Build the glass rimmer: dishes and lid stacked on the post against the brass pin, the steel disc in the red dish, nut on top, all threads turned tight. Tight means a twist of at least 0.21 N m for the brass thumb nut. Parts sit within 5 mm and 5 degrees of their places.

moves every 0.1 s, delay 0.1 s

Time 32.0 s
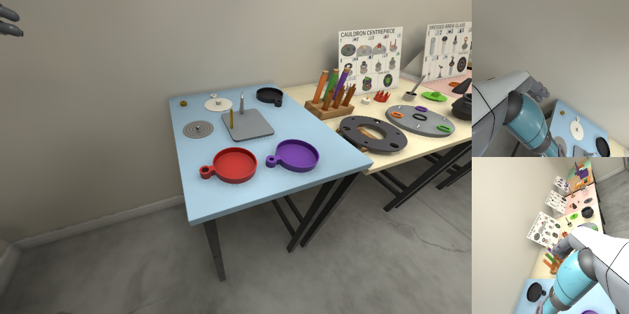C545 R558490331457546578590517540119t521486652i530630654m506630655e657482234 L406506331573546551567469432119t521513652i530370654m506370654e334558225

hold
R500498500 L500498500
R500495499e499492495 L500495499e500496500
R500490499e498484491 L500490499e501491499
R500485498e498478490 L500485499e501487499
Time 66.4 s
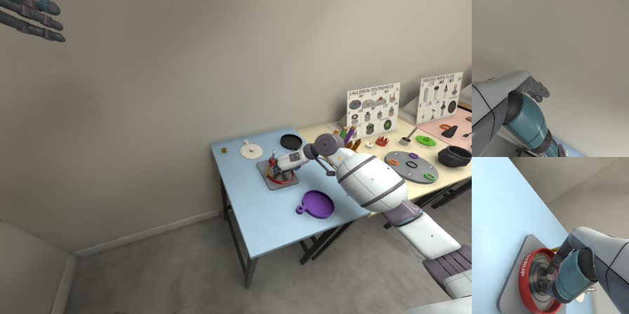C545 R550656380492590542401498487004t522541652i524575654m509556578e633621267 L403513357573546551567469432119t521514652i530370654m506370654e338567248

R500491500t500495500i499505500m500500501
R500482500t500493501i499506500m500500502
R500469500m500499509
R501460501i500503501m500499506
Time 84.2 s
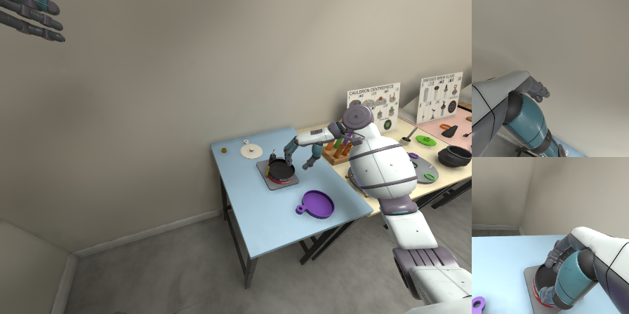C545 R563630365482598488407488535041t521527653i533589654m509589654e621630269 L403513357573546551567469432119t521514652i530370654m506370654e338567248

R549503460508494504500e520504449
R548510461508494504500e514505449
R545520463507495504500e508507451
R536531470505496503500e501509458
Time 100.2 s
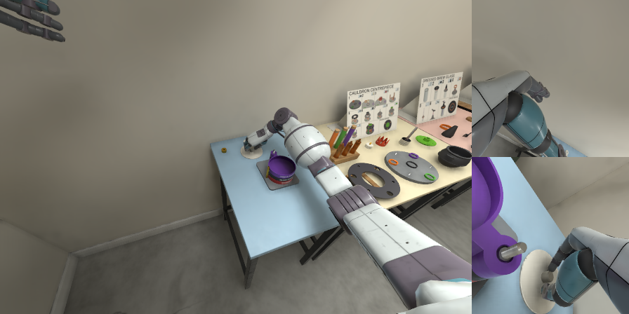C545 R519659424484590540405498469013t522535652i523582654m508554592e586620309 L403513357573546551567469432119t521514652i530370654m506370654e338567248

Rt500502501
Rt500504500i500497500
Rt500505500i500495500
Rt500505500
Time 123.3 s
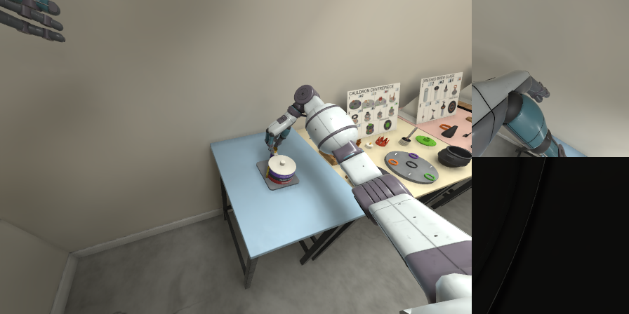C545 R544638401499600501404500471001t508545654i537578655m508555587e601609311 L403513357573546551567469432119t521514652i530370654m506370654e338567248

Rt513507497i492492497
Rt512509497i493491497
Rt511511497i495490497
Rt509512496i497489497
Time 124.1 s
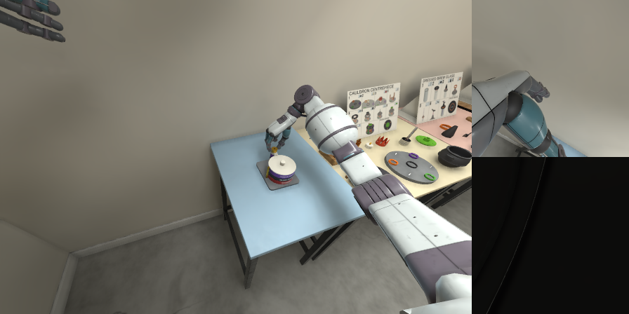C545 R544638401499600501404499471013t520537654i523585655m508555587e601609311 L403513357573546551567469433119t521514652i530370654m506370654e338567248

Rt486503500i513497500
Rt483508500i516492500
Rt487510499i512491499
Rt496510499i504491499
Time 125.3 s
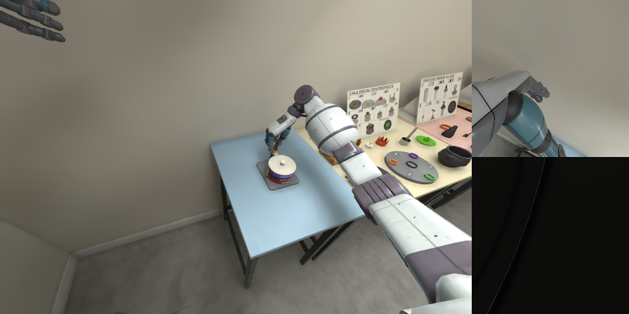C545 R544638401499600501404499471003t509543654i535579655m508555587e601609311 L403513357573546551567469433119t521514652i530370654m506370654e338567248

Rt513508497i493492497
Rt512510496i494490497
Rt511512496i496490497
Rt504499500i496501500
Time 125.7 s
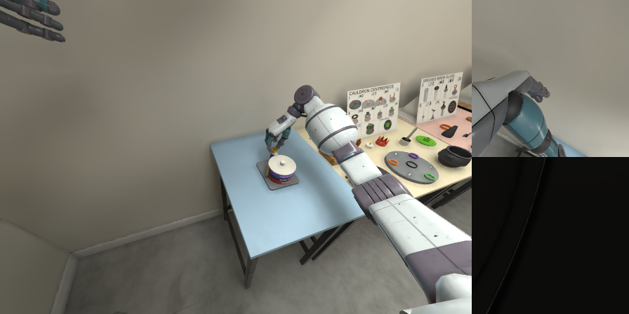C545 R544638401499600501404499471010t518539653i525582655m508555587e601609310 L403513357573546551567469433119t521514652i530370654m506370654e338567248

Rt502497500i499504500
Rt501496500i500505500
Rt497497500i504503500
Rt489501500i511499500
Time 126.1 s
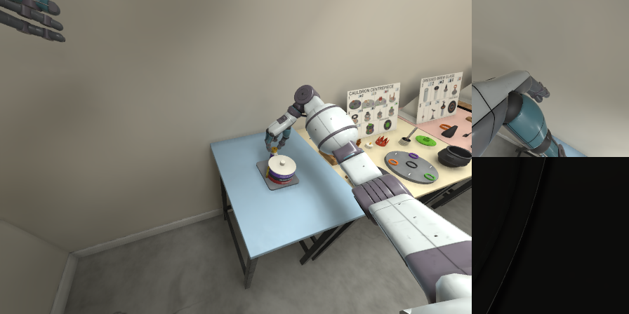C545 R544638401499600501404500471015t521535653i523587655m508555587e601609311 L403513357573546551567469432119t521514652i530370654m506370654e338567248

Rt483506500i515494500
Rt484510500i514491500
Rt492510499i507491499
Rt502511499i499491499
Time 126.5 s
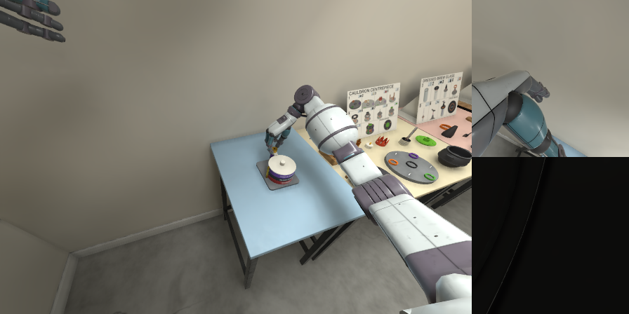C545 R544638401499600501404500471009t504539654i539582655m508555587e601609310 L403513357573546551567469433119t521514652i530370654m506370654e338567248

Rt509512499i495489498
Rt510511499i494489497
Rt510505500i495492498
Rt510505500i494493498
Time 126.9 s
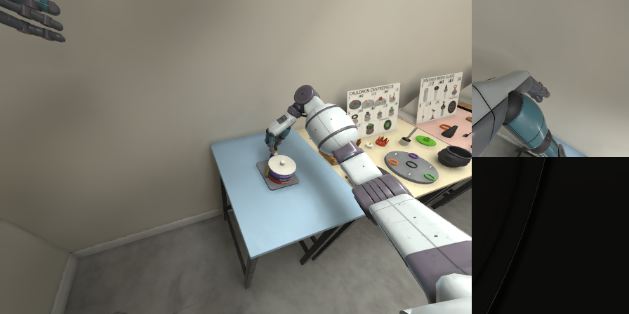C545 R544638401499600501404500471000t505548653i539575655m508555587e601609311 L403513357573546551567469432119t521514652i530370654m506370654e338567248

Rt511505499i494493497
Rt512506498i493493497
Rt513506498i493493497
Rt513507497i492492497
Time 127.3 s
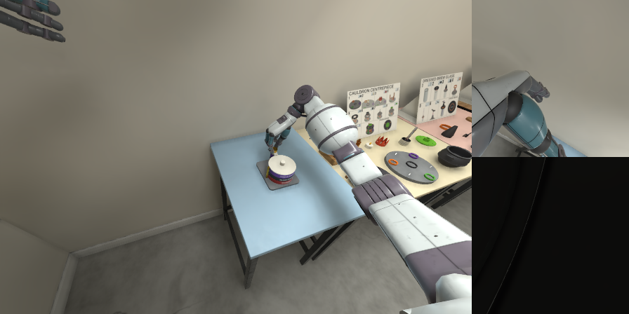C545 R544638401499600501404500471003t508544653i535579655m508555587e601609311 L403513357573546551567469432119t521514652i530370654m506370654e338567248

Rt513509497i493491497
Rt512511497i495490497
hold
Rt503498500i498503500
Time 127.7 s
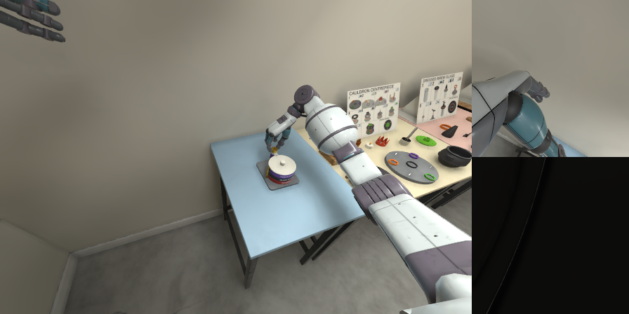C545 R544638401499600501404499471009t518539654i524582655m508555587e601609310 L403513357573546551567469433119t521514652i530370654m506370654e338567248

Rt501495499i499505500
Rt499496499i502505500
Rt492499500i508501500
Rt485504500i514496500
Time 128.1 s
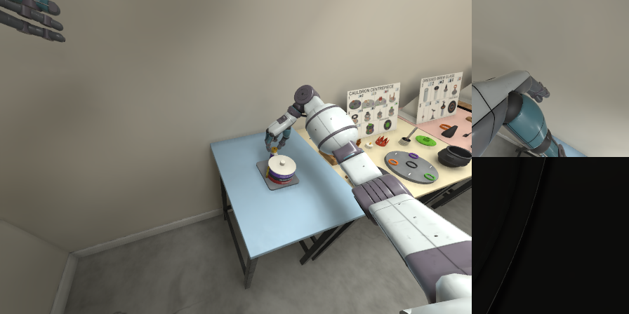C545 R544638401499600501404500471015t520535653i523587655m508555587e601609311 L403513357573546551567469432119t521514652i530370654m506370654e338567248

Rt483509500i516492500
Rt489510500i511491500
Rt498510500i502491499
R500500500t507512499i496489498
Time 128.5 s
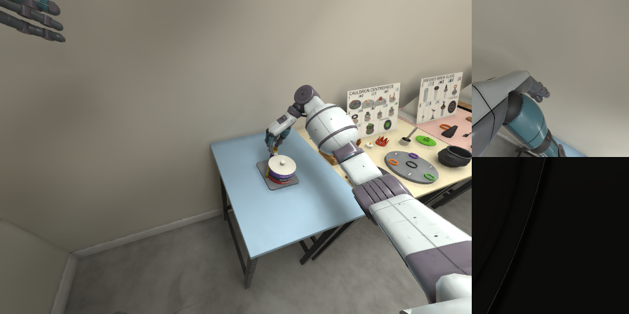C545 R544638401499600501404500471006t502542654i541580655m508555587e601609310 L403513357573546551567469433119t521514652i530370654m506370654e338567248

Rt510513499i493488497
Rt510507500i495492498
Ri495493498
Rt510505499i494493497
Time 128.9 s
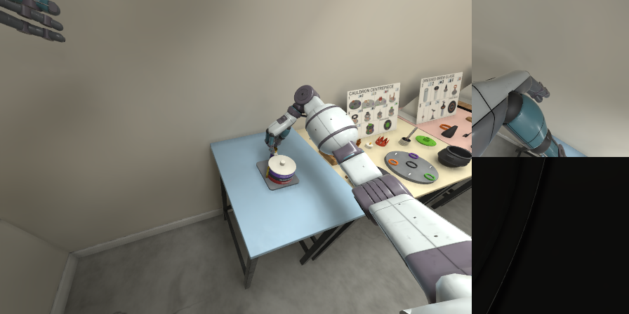C545 R544638401499600501404500471000t505547654i539576655m508555587e601609311 L403513357573546551567469432119t521514652i530370654m506370654e338567248

Rt511506498i493493497
Rt512506497i492493497
Rt513508497i493492497
Rt513509497i493491497
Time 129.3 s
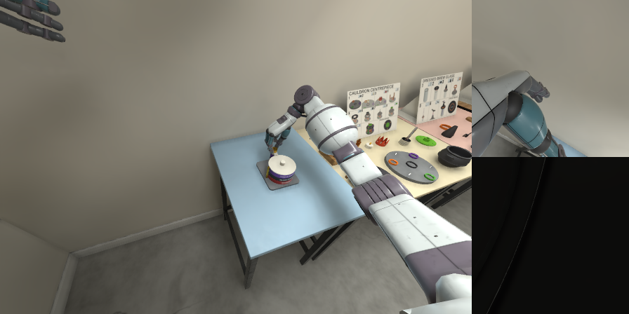C545 R544638401499600500404499471006t511541654i531581655m508555587e601609310 L403513357573546551567469432119t521514652i530370654m506370654e338567248

Rt512511497i495490497
Ri497490497
Rt503499499i497502500
Rt502496499i499505500
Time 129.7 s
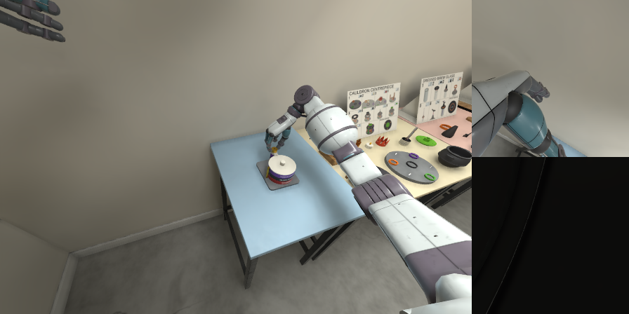C545 R544638401499600501404499471010t520539654i524583655m508555587e601609310 L403513357573546551567469433119t521514652i530370654m506370654e338567248

Rt500496499i500505500
Rt495498500i505502500
Rt487502500i512498500
Rt483507500i516493500
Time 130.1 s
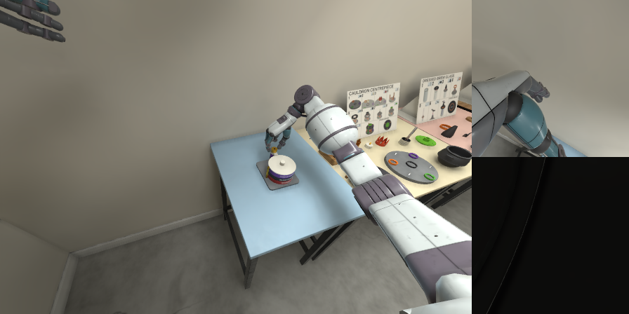C545 R544638401499600501404500471016t519535653i525587655m508555587e601609311 L403513357573546551567469432119t521514652i530370654m506370654e338567248

Rt486509500i514491500
Rt495510500i506491499
Rt504511499i498490498
Rt509512499i493488497
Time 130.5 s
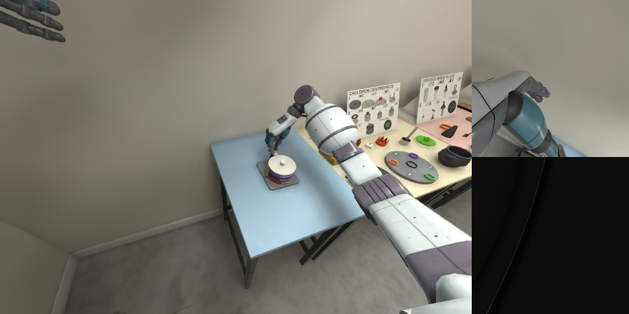C545 R544638401499600501404500471003t501543653i542578655m508555587e601609310 L403513357573546551567469433119t521514652i530370654m506370654e338567248

Rt510507500i494491498
Ri495493498
Rt510505500i495493498
Rt511505498i494493497
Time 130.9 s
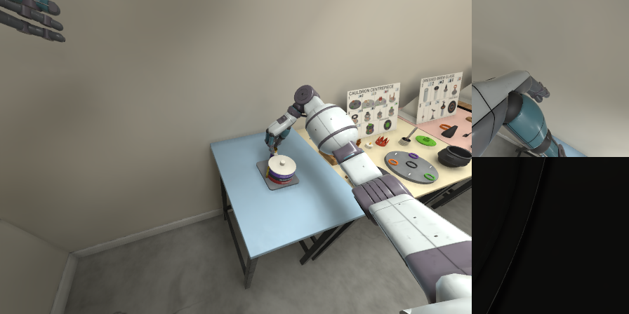C545 R544638401499600501404500471000t506546654i538577655m508555587e601609311 L403513357573546551567469432119t521514652i530370654m506370654e338567248

Rt512506498i493493497
Rt513507497i492493497
Rt513508497i492492497
Rt512510497i493490497
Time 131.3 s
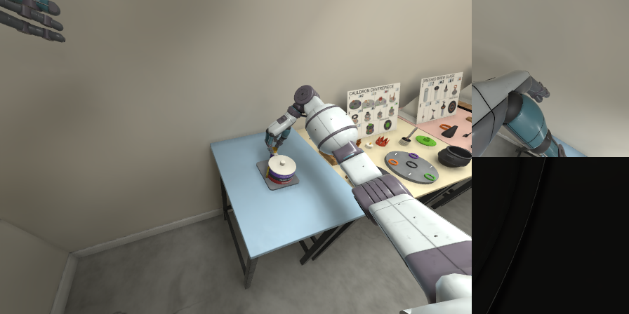C545 R544638401499600501404499471007t513541654i530581655m508555587e601609310 L403513357573546551567469433119t521514652i530370654m506370654e338567248

Rt511511496
Rt505499500i497501500
Rt503497500i499503500
Rt501496500i499505500
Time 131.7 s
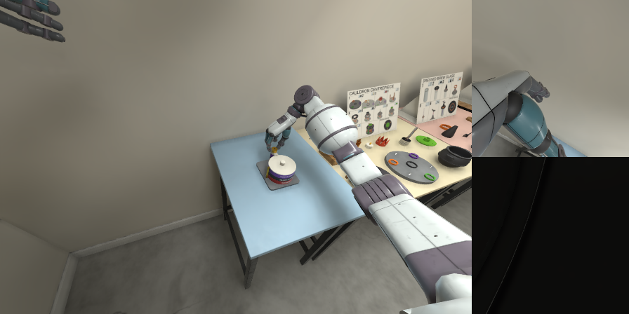C545 R544638401499600501404499471011t520538653i523583655m508555587e601609310 L403513357573546551567469433119t521514652i530370654m506370654e338567248

Rt498497500i503503500
Rt490500500i509500500
Rt484505500i515495500
Rt483509500i515491500
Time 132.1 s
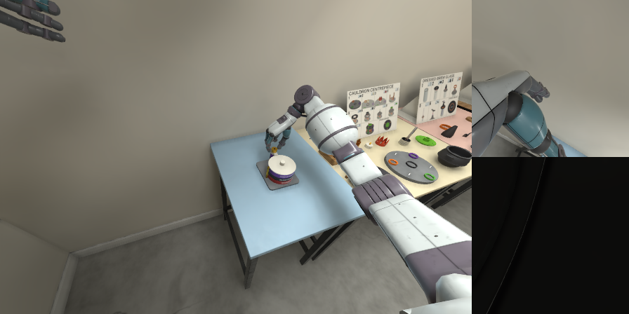C545 R544638401499600501404500471016t517535654i527587655m508555587e601609311 L403513357573546551567469432119t521514652i530370654m506370654e338567248

Rt490510499i509491499
Rt500511499i501491499
Rt508512499i495489498
Rt510511499i494489497
